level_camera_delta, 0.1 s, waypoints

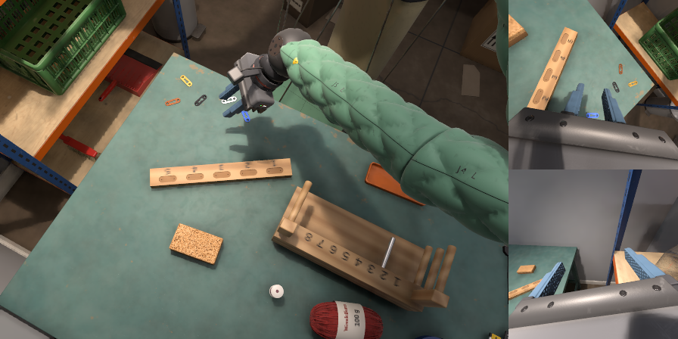R -452 421 586, -36 33 -87, -93 -20 31, 110. L -23 721 406, -59 81 -7, -22 -7 97, 34. Camera 867, 5 94 33, 100 -5 0

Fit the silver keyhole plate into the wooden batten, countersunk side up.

R500500501500500500500 L501537541500499498500
